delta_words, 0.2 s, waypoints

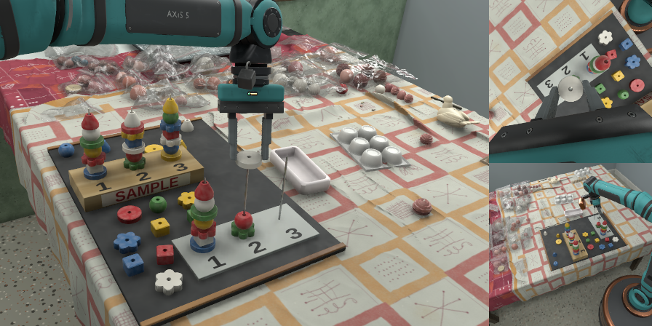R 38 442 765, 4 94 -34, -99 0 -12, 46. Camera 636, 3 52 85, 100 -7 0

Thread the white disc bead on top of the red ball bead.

R down 9 close 8
